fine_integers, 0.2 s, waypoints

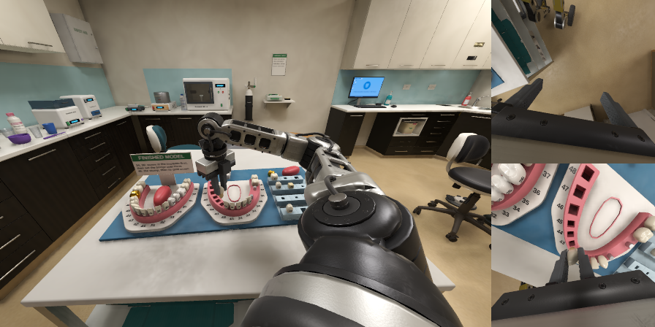R 386 -400 965, -1 -5 -100, -15 -99 6, 18. L 377 298 1240, 0 0 -100, 0 100 0, 110. Base. Head -58 28. Camera 89 -77 1287, 47 -75 -47, -85 -53 0
38569,-40023,96496,30778,-2359,-114,1842,37727,29841,124033,-19,31411,4,11000,0,0,0,-10142,4879

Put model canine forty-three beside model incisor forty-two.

38578,-39998,95097,30801,-2330,-88,46,37692,29816,124047,-18,31410,4,11000,-18,-2,1,-10129,4880
